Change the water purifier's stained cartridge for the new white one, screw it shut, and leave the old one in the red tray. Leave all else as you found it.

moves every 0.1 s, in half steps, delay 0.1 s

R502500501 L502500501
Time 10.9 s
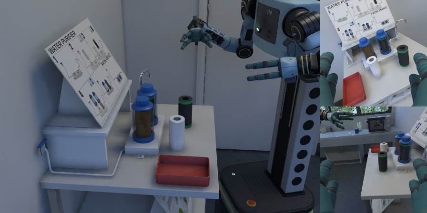C527 R544617648494513401401508507112t519434631i519566631m481566631r481434631e615643711 L579602514408527530538533586112t519566631i519434631m481434631r481566631e666637542

hold
Re504494498 Le501496506
R502500501e507488497 Le500490510
Re511480495 L502500501e502484516
R502502501e513474495 Le504478519
Re514468493 Le505474525
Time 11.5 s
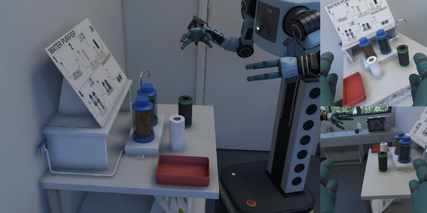C527 R544617648494513401401508507112t519434631i519566631m481566631r481434631e616641711 L579602514408527530538533586112t519566631i519434631m481434631r481566631e666636544

Re516462494 Le505468528
Re517456492 Le504464529
Re517452492 Le503460531
Re516450491 Le503456531
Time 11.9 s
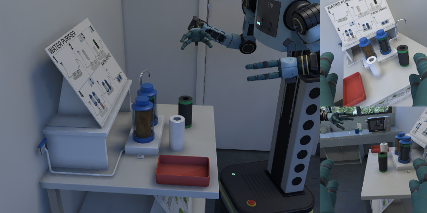C527 R544617648494513401401508507112t519434631i519566631m481566631r481434631e619635710 L579602514408526530538533586112t519566631i519434631m481434631r481566631e667631548

Re514450493 Le503454531
Re513450492 Le502454528
Re510450492 Le501454527
Re510450492 Le502452526
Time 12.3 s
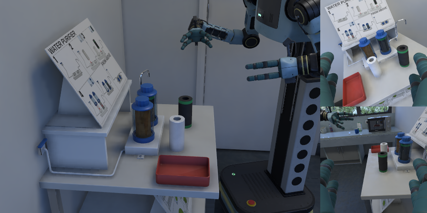C527 R544617648494513401401508507112t519434631i519566631m481566631r481434631e621626708 L579602514408526530538533587112t519566631i519434631m481434631r481566631e667624553

Re507450493 Le501452523
Re506454495 Le501456520
R502498501e505460493 Le500462517
Re503466495 Le498468513
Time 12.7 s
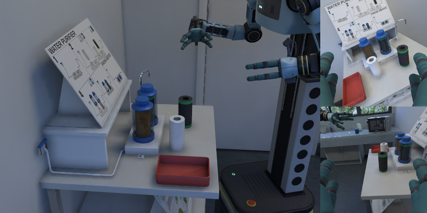C527 R544617648494512401401508507112t519434631i519566631m481566631r481434631e623618707 L579602514408526530538533586112t519566631i519434631m481434631r481566631e667616558

Re502474497 Le499474509
R500498500 L502496501
Re500488500 Le501488503
hold
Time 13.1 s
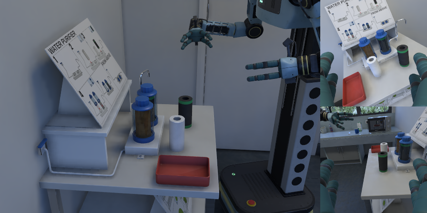C527 R544617648494513401401508507112t519434631i519566631m481566631r481434631e623613706 L579603514408526530538533587112t519566631i519434631m481434631r481566631e667611560

hold
hold
hold
B500502499
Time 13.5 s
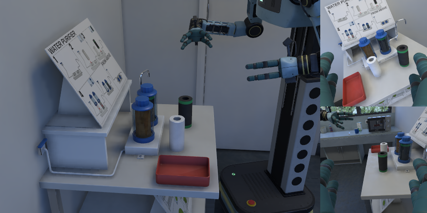C527 R544617648494513401401508507112t519434631i519566631m481566631r481434631e623612706 L579602514408527530538533587112t519566631i519434631m481434631r481566631e667610560

B501506498
L501500498 B503513496
B505521494
B507528491
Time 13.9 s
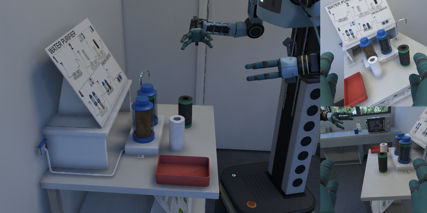C527 R544617646494513401401508507112t519434631i519566631m481566631r481434631e624612704 L579602512409527531539533586112t519566631i519434631m481434631r481566631e667610557

B508534489
B510540487
B511546486
B512551484
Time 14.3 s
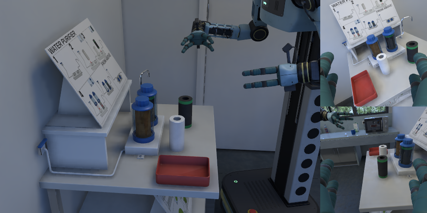C527 R544617632490513401401508511112t519434631i519566631m481566631r481434631e625612689 L574602497410527534542533585112t519566631i519434631m481434631r481566631e664610541

B513555482
B514558481
B515561481
B516564480
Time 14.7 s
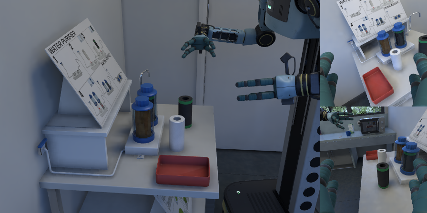C527 R543617612484513402402508517112t519434631i519566631m481566631r481434631e628612665 L565602475412527539547533582112t519566631i519434631m481434631r481566631e658610516

B516565479
B516566479
B516566479
B516565480
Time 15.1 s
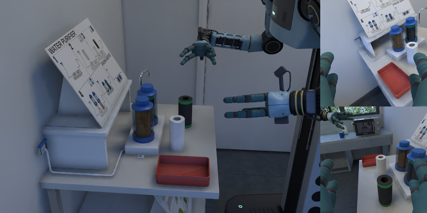C527 R541617588478513403403508523112t519434631i519566631m481566631r481434631e629612637 L554602450415527545552533579112t519566631i519434631m481434631r481566631e649610485

B515562480
B515560481
B514557482
B513553483
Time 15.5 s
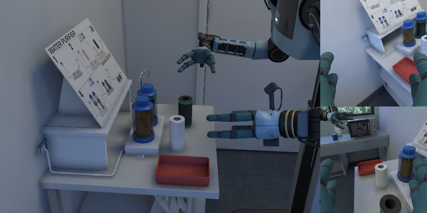C527 R538617569473513405404508528112t519434631i519566631m481566631r481434631e628612609 L544602430417527549556533576112t519566631i519434631m481434631r481566631e639610457

B511548484
B510543486
B509538488
B508532490
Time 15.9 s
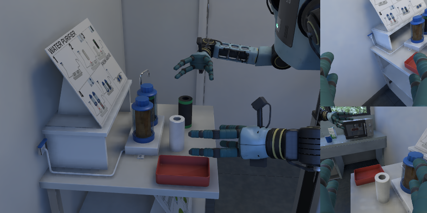C527 R534617552468513406406508533112t519434631i519566631m481566631r481434631e626612588 L533603413420527553560533573112t519566631i519434631m481434631r481566631e630610435

B506525492
R502500504 B504518495
B502511497
hold
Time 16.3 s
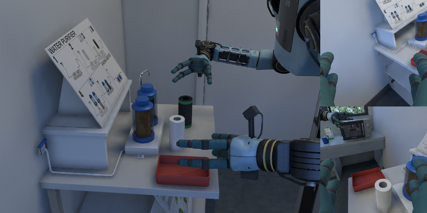C527 R531617542466513407407508535112t519434631i519566631m481566631r481434631e625612576 L527603403421527555561532572112t519566631i519434631m481434631r481566631e625610423

hold
hold
hold
hold
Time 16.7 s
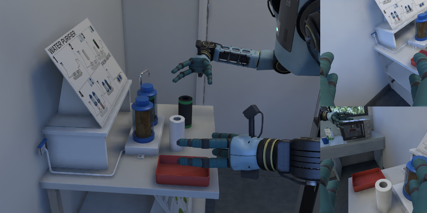C527 R532617543466513407407508535112t519434631i519566631m481566631r481434631e625612575 L527602404421527555561533572112t519566631i519434631m481434631r481566631e624610422

R499498497501500496500t500501500i500499500m500499500r500501500 L499502502499500497500t500499500i500501500m500501500r500499500
R491498496498506467500t500512500i500488500m500488500r500512500 L494504520499496487500t500488500i500512500m500512500r500488500
R480496491495512436500 L486506539500492476500
R467496487495520405500t500511500i500489500m500489500r500511500 L479510556498488464500t500489500i500511500m500511500r500489500
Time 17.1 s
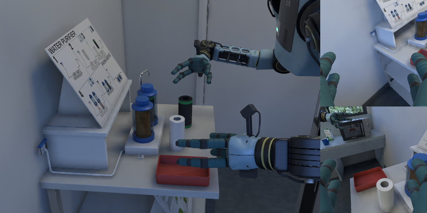C527 R531617542466516407409518537103t519441632i519560632m481560632r481440632e624612576 L526603405422530554562530572104t519559632i519440632m481440632r481560632e625610422

R461494486493528386500t500511499i500490499m500490499r500510499e459492540 L474512567497484459500t500489500i500511500m500511500r500489500
R458494483494538377500t500511500i500489500m500489500r500511500e449494536 L470516576497480452500t500489500i500511500m500511500r500489500
R457492481496546374500t500502500i500497500m500497500r500503500e441494530 L467516584494476448500t500498500i500503500m500503500r500497500
R456492480495554376500t500510500i500483500m500483500r500517500e434494525 L465516590494472445500t500491500i500516500m500516500r500484500
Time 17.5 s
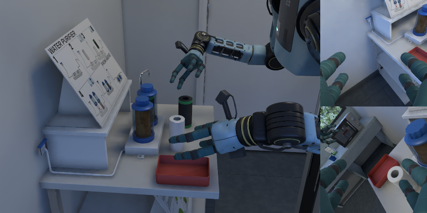C527 R524616539468535412446570547077t519454631i519547631m481547631r481453631e618611582 L521606417427550547561516578077t519546631i519452631m481452631r481548631e626609420

R456492480497560380500t500503500i500497500m500497500r500503500e427494515 L463516593491470446500t500497500i500504500m500504500r500496500
R455494481498568382500t500512499i500483499m500483499r500517499e422494505 L463516593491468446500t500500499i500500499m500500499r500500499
R455492481500574386500t500498499i500503499m500503499r500497499e417494494 L463518593490466447500t500501499i500498499m500498499r500502499e370512474
R456492480499580391500t500497500e415494483 L464518589488462451500
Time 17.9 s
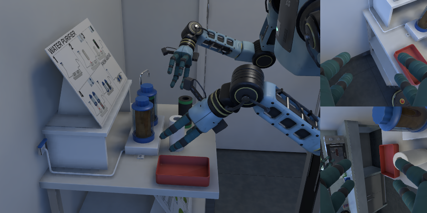C527 R516616535472556422523583551059t519462631i519537631m481537631r481463631e606610585 L515610433441574532549501587071t519544631i519457631m481457631r481543631e614610413

R457492481502586395500e412492474 L465518587487462452500t500499500
R457492481504592399500i500504500m500504500r500496500e411490464 L469514578487466459500
R459492479506596405500e411488454 L472510570488470465500
R458492476508602411500e412476466 L478508560488474472500
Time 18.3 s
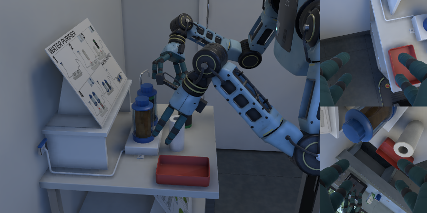C527 R509616532477574436586547523069t519457631i519542631m481542631r481458631e591609581 L509614447458590515529497596070t519543631i519457631m481457631r481543631e590611414

R458492476511606416500e410460490 L483506549490480476500e418482524
R457492478512610421500e409446506 L490504532493486486500e446482504
R457492481515614428500e409434513
R459492479517618436500e412428508
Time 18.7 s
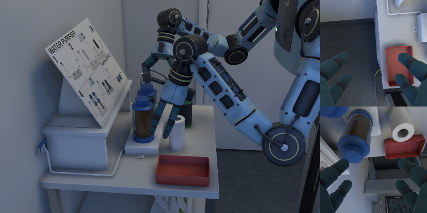C527 R502615529483586452596504473070t519457631i519543631m481543631r481457631e575603578 L506615454469595505517500598070t519543631i519457631m481457631r481543631e575609419

R459494479521620441500e414424495
R457494481520624449500e419424481
R456494480523626455500e423422467
R456494480525628464500e428420456
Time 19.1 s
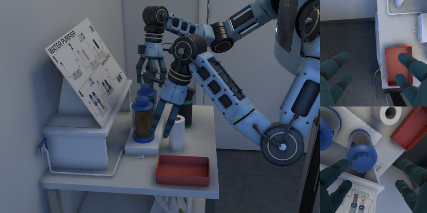C527 R494615526490596473553482417070t519457631i519543631m481543631r481457631e561591577 L506615455469595505516500599070t519543631i519457631m481457631r481543631e574609419

R457494481527626470500e438428438
R464494482526612479500
R473494486523590487500
R485494490514556493500
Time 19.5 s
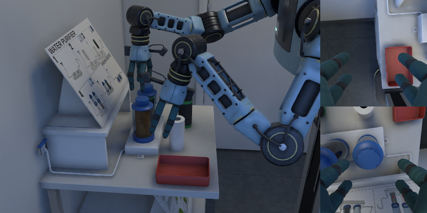C527 R486614523499600495473495404070t519457631i519543631m481543631r481457631e550579568 L506615454469595505516500599070t519543631i519457631m481457631r481543631e575609419

hold
R500498500
hold
hold
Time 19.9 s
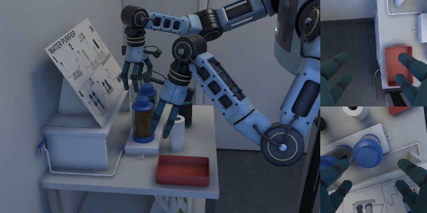C527 R485614522501600500457500410070t519457631i519543631m481543631r481457631e547575562 L506615454469595505517500599070t519543631i519457631m481457631r481543631e575609419

hold
hold
hold
R504498501 L504498501
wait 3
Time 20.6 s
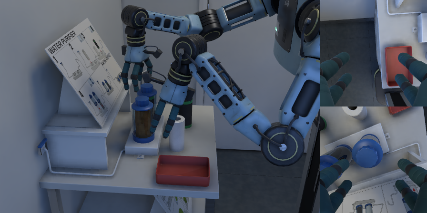C527 R485614522500600500457500410070t519457631i519543631m481543631r481457631e547576563 L506615454469595505517500599070t519543631i519457631m481457631r481543631e575609419

R509524508500506500500t500506500i500495500m500495500r500505500
R514552515502512501500t500510500
R519572518502516501500t500505500i500495500m500495500r500505500
R518576520500518500500t500505500i500495500m500495500r500505500
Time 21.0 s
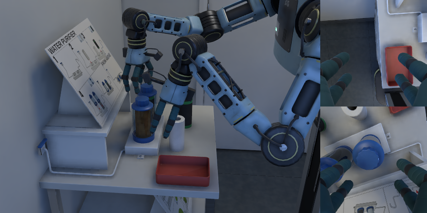C527 R485616522500600500455500411065t519460631i519541631m481541631r481459631e548578564 L506615454469595505517500599070t519543631i519457631m481457631r481543631e575609419

R513568513499512502500i500495500m500495500r500505500
R509554508t500501500i500499500m500499500r500501500
R505532503t500505499i500493499m500493499r500507499 L502498501
Rt500501500i500499500m500499500r500501500
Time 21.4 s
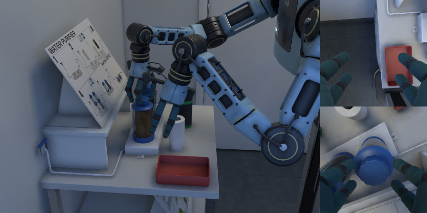C527 R487629525500600500448500415053t519466631i519536631m481536631r481464631e552583566 L506615454469595505517500599070t519543631i519457631m481457631r481543631e575609419

R503504499t500505499i500493499m500493499r500507499
Rt500498500i500500501m500500501r500500501
hold
Rm500502500r500498500
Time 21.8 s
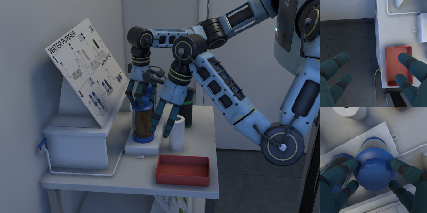C527 R487631525500600500447500415047t519469631i519532631m481532631r481468631e552584566 L506615454469595505516500599070t519543631i519457631m481457631r481543631e575609419

Rt500512501i500488500m500488500r500512500
Rt500512501
Rt500512500i500487499m500488500r500512500
Rt500500499i500497499m500497499r500502499
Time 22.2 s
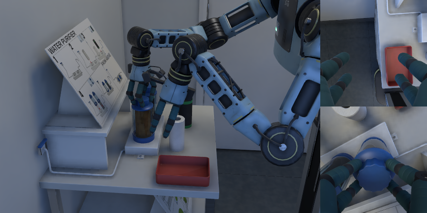C527 R487631525499600500448500415031t519477632i519524632m481526632r481476631e552584566 L506615454469595505517500599070t519543631i519457631m481457631r481543631e575609419

Rt500506496i500488495m500486495r500512495
Rt500512495i500480492m500477491r500521492
R503498502t500513495i500478491m500476491r500522491
hold
hold
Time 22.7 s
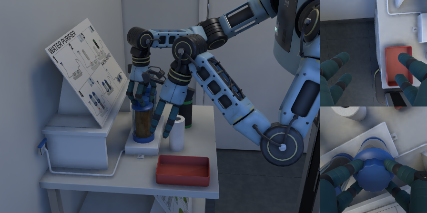C527 R487632525499600500447500415027t519479630i519522630m481524631r481477630e552584566 L506615454470595505516500599070t519543631i519457631m481457631r481543631e575609419

R503496502500478500500t500512496i500478491m500476490r500523491
R503496502500450500500t500515495i500475489m500473488r500526489
R503496502500414500500t499517494i500471487m500470486r500529487
R505496503500384500500t499517493i500470485m500469485r500531485
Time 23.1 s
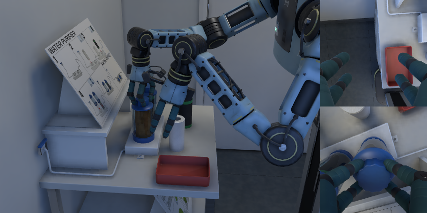C527 R487632525499600500462500408026t520479629i519522630m481523630r481478630e552584566 L506615454469595505516500599070t519543631i519457631m481457631r481543631e575609419

R502494504500368500500
R502494504500362500500
R502494504500360500500
R502494504500360500500e492484504
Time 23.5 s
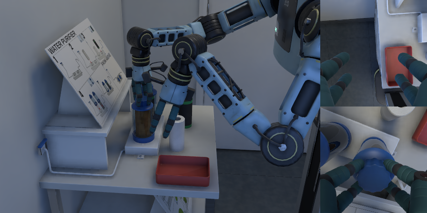C527 R487632525500600500527500404026t519479629i519521630m481523630r481478630e551581569 L506615454469595505516500599070t519543631i519457631m481457631r481543631e575609419

R502494504500360500500
R502494504500360500500
R501494503500360500500
R501494503500360500500
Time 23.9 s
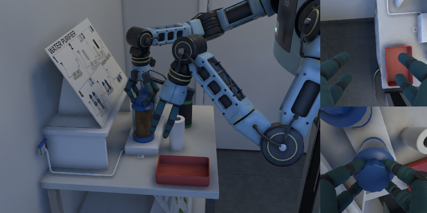C527 R487632525500600499593499464026t519479629i519521630m481523630r481478630e550578570 L506615454469595505516500599070t519543631i519457631m481457631r481543631e575609419

R501494503500360500500
R502494501500360500500
R502494501499362502500
R502494501499362502500
